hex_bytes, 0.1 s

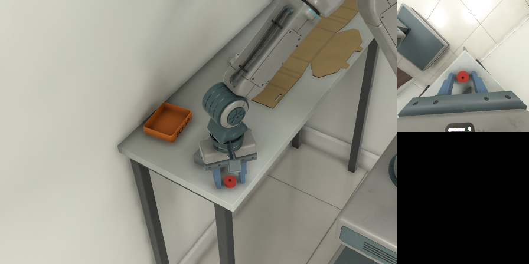R -6 945 785, 0 100 0, -97 0 -22, 42. Camera 961, -6 71 70, 100 8 0

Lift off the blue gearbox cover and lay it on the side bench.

8017FD79C8008008009D3
